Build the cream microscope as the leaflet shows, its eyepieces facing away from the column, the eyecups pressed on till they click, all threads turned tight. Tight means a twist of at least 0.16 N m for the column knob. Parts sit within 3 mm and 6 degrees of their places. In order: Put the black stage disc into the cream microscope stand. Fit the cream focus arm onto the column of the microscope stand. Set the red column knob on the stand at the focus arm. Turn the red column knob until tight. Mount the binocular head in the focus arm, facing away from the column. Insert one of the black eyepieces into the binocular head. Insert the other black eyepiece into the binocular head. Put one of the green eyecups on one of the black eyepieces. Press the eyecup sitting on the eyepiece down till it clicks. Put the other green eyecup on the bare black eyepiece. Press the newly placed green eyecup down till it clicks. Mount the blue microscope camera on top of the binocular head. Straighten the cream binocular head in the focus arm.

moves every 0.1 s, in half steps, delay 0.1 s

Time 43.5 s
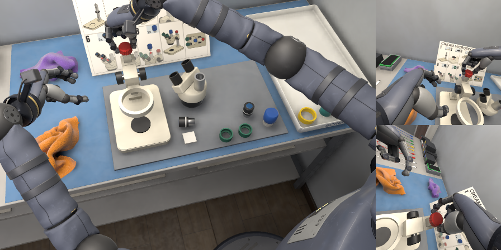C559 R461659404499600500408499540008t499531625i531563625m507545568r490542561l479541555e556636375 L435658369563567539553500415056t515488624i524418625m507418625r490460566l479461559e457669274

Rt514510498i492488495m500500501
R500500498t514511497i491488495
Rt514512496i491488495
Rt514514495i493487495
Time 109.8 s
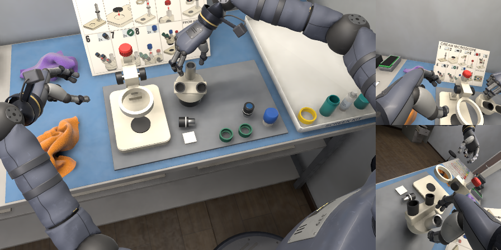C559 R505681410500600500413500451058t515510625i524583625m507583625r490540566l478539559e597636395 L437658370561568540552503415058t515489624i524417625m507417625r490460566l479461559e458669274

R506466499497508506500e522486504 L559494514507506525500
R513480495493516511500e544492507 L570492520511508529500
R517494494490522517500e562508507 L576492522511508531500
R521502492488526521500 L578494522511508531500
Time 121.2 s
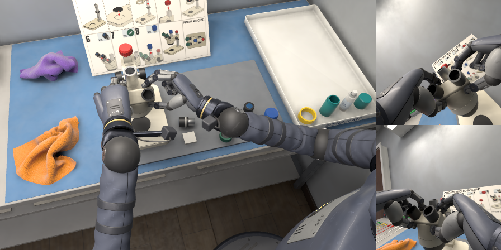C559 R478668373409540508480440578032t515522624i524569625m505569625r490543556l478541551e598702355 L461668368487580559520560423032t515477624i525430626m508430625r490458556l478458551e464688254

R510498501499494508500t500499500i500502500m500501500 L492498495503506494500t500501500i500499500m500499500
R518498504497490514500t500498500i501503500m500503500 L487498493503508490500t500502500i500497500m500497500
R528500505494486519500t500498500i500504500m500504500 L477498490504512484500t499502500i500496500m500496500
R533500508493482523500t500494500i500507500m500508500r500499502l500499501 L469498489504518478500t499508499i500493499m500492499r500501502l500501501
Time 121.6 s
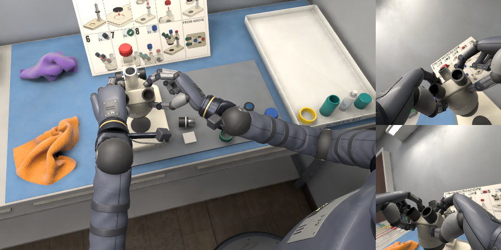C559 R481667373406534502480440578038t515519624i524572626m506571625r490543556l478541551e604704354 L460667367494579560520560423037t516480625i525427626m508427626r490458556l478458551e462685250

R541504512493480523500t500491500i500509500m500509500r500497503l501498505 L461498488507520475500t499511500i499490500m499489500r500503503l500502504
R551506515492480521500t500494500i500507500r500499505l500499504 L455496489507520473500t500508500i499493500m499493500r500501506l500501503
R563512517489486511500t500498500r500499503l500499503 L455494491501518470500t500503500r500501504l501501506
R574516520487492495500m501501500r499501505l500499504e589472534 L460492496495516471500m499500500
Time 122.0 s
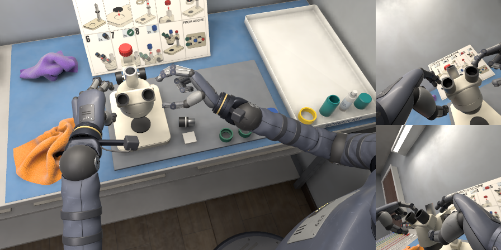C559 R491668375402518487479441578054t515511624i524581626m506581625r490541560l478540555e618704353 L451667365518576563520559422057t515489625i524418626m507417625r490460561l478460555e457679245

R584522523486498478500r500499505l501499504e606444560 L469488505487512472500r500500502l501501504
R590528526485502468500r500499505l501500504e612424564 L475486509479510474500r500500502
R592530526485504466500r500500502e608410558 L477486512477510473500r500500502
R592530524486506464500r500500501e603400549 L475486511477508473500r500500502
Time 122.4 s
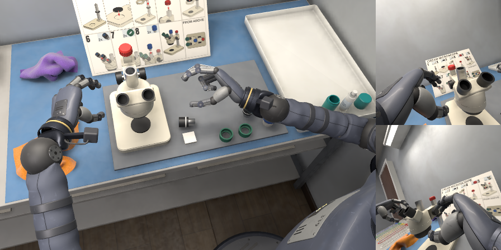C559 R509673380407532484470455584054t515512624i524581626m507581625r490540565l479539559e641689365 L445664365539576551524545414056t515489624i524418626m506417626r490460564l479461559e453672253

R592530524486506462500e596392540 L475486511474508475500r500500502
R592530526486504464500e587384531 L475486511474508475500
R592530526486504464500 L475486511474508475500
R592530526486504464500 L475488511474508475500
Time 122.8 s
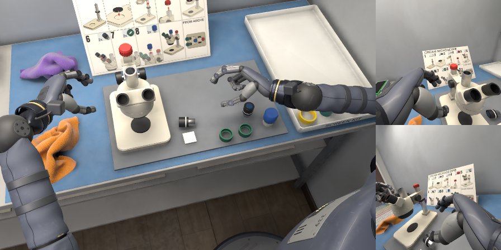C559 R529681385417553482464473589054t515512624i524581626m507581625r490540566l479539560e658669371 L440661367557575534525524406056t515489624i524418626m506417626r490460566l479461560e451662265

R502500502500500500500 L510500499505498507500
hold
R502498496
hold
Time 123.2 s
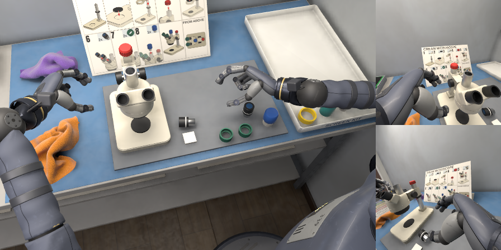C559 R529680384417553483464473589054t515512624i524581626m507581625r490540566l479539560e658669371 L440661367557575534525524406056t515489624i524418626m506417626r490460566l479461560e451663264

hold
R498502500498504496500
R492504497499506490500
R482508496498510482500
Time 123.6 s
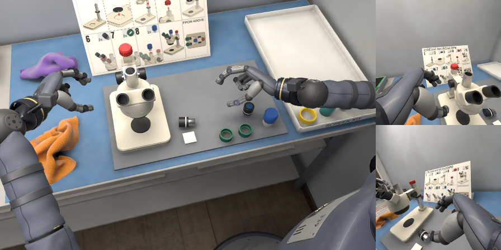C559 R529681385418555484465474590054t515512624i524581626m507581625r490540566l479539560e656670372 L441661367557575534525524406056t515489624i524418626m506417626r490460566l479461560e451664264

R475514493497514474500
R469518491497516468500
R469518491498516466500
R471518493498518466500
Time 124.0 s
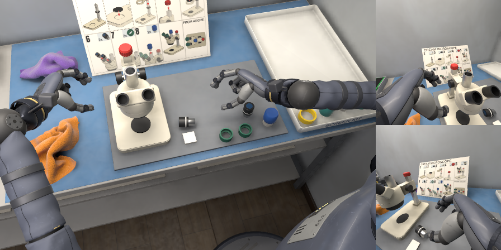C559 R524685384430570490470483594054t515512624i524581626m507581625r490540566l479539560e640676377 L440661367557575534525524406056t515489624i524418626m506417626r490460566l479461560e451664264

R471520493498518464500
R469520493498518464500
R469520493498518464500
R469520493498520466500
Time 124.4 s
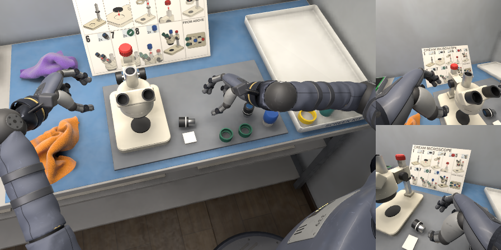C559 R518690382450586497479492598054t515512624i524581626m507581625r490540566l479539560e617681380 L440661367557575534525524406056t515489624i524418626m506417626r490460566l479461560e451664264

R469520493498520466500e395492503
R469520493496518463500
R468520495498516466500
R466526494499514472500
